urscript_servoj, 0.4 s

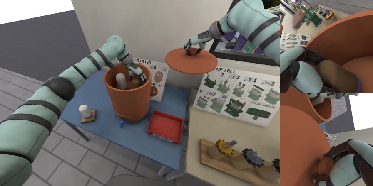R joints 96 51 -60 56 129 -78 -43, 692 -180 418, 43 -7 -90, 15 99 0, 22, tips 13 20 104, 20 55 105, 4 54 104. L joints 81 37 -46 63 137 -106 -29, 576 89 291, 0 2 -100, 21 98 2, 44, tips 8 -11 104, 19 -68 105, 3 -67 105. Torso joints 229. Base. Head 8 38. Camera 157 11 654, 68 10 -72, 13 -99 -2
servoj([1.6780, 0.8852, -1.0432, 0.9743, 2.2470, -1.3625, -0.7577]) # right
rq_move(186) # right
set_thumb([0.013, 0.020, 0.104]) # right
set_index([0.020, 0.055, 0.105]) # right
set_middle([0.004, 0.054, 0.104]) # right
servoj([1.4090, 0.6507, -0.8113, 1.0983, 2.3880, -1.8466, -0.5013]) # left
rq_move(117) # left
set_thumb([0.008, -0.011, 0.104]) # left
set_index([0.019, -0.068, 0.105]) # left
set_middle([0.003, -0.067, 0.105]) # left
set_torso([0.229])
set_base([0.000, 0.000, 0.0000])
set_head([0.1315, 0.6623])

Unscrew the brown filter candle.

servoj([1.6808, 0.8917, -1.0434, 0.9842, 2.2481, -1.3646, -0.7503]) # right
rq_move(234) # right
set_thumb([0.014, 0.041, 0.098]) # right
set_index([0.017, 0.039, 0.100]) # right
set_middle([0.004, 0.047, 0.102]) # right
servoj([1.3529, 0.8769, -0.9339, 1.6086, 1.7626, -1.3284, 0.4594]) # left
rq_move(161) # left
set_thumb([0.017, -0.019, 0.104]) # left
set_index([0.017, -0.064, 0.105]) # left
set_middle([0.003, -0.064, 0.105]) # left
set_base([0.000, 0.000, 0.0003])
set_head([0.1336, 0.6610])
